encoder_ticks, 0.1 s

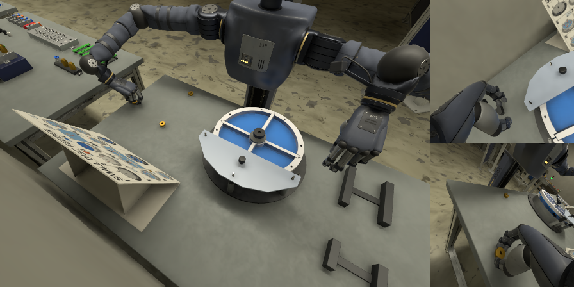R joints 79 79 -93 83 122 -94 -120, 389 -462 16, 0 0 -100, -51 86 0, 17, tips 15 31 124, 24 63 125, 6 63 125, -10 40 60, -21 40 55. L joints 108 85 -81 125 83 -83 41, 440 350 243, 0 0 -100, -100 0 0, 31, tips 15 -24 124, 24 -70 126, 6 -70 125, -10 -40 66, -22 -39 59. Torso joints 603. Base. Camera 815 230 641, -52 -30 -80, -51 86 1
2951,2942,985,2987,3437,979,687,17,15,31,124,24,63,125,6,63,125,-10,40,60,-21,40,55,3275,3013,1131,3475,2994,1102,2515,31,15,-24,124,24,-70,126,6,-70,125,-10,-40,66,-22,-39,59,603,0,0,2048

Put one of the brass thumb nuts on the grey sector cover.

2952,2942,986,2988,3437,978,688,2,17,51,117,23,53,122,5,53,121,-10,41,58,-21,40,54,3275,3013,1131,3475,2994,1102,2515,31,14,-24,124,24,-71,126,6,-69,125,-10,-41,66,-22,-40,59,603,0,0,2048
